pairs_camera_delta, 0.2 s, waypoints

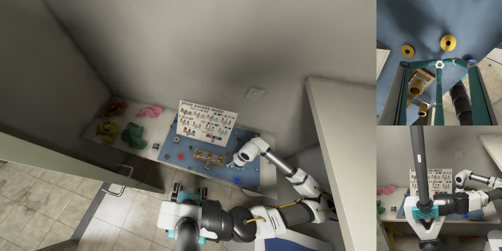R 317 286 905, 0 51 86, -17 85 -50, 20, tips 0 -15 199, 15 9 199, -14 8 199. Base. Camera 1832, -1 -51 -86

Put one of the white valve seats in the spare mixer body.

position x=-8 y=-17 z=-21 rotation rx=-0.2 ry=+0.5 rz=+0.2 grip=-15 thumb thumb_x=+0 thumb_y=+6 thumb_z=-2 index index_x=-9 index_y=-5 index_z=-3 middle middle_x=+8 middle_y=-5 middle_z=-3
